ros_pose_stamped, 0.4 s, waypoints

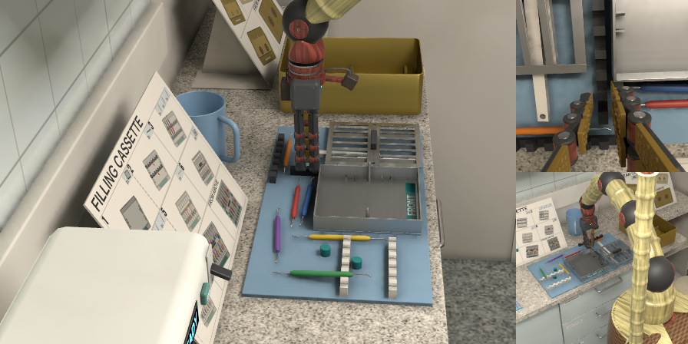R 686 -341 47, -1 0 -100, 25 97 -1, 21. Camera 934 1060 884, -9 -85 -52, -99 13 -4
pose: {position: {x: 0.6856, y: -0.3415, z: 0.0471}, orientation: {x: -0.126, y: -0.992, z: 0.002, w: 0.004}}
gripper: {position: 0.0206}

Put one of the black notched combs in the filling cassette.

pose: {position: {x: 0.6854, y: -0.3408, z: 0.0356}, orientation: {x: -0.126, y: -0.992, z: 0.002, w: 0.003}}
gripper: {position: 0.0066}
